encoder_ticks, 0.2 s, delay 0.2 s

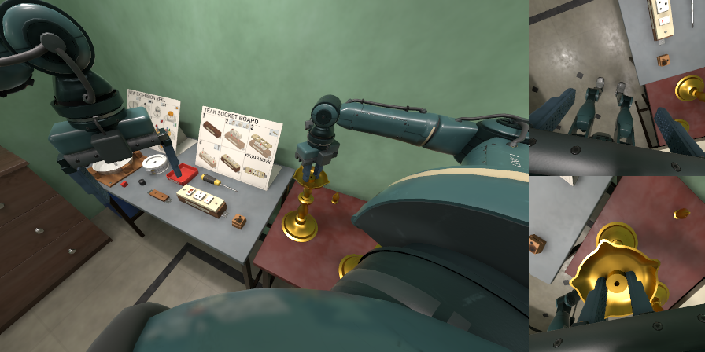R joints 55 83 -56 116 86 -91 42, 368 -395 287, 0 0 -100, -19 -98 0, 28. L joints 107 17 -86 94 -73 97 -101, 416 14 442, 0 0 -100, 0 -100 0, 110. Torso joints 481. Base. Camera 99 -45 674, 61 -40 -68, -54 -84 0
2669,2990,1411,3363,3023,1016,2529,28,3266,2242,1066,3117,1218,3155,894,110,481,0,0,2048

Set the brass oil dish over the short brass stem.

2657,2989,1404,3363,3012,1032,2529,14,3266,2243,1066,3118,1218,3155,894,110,481,0,0,2048
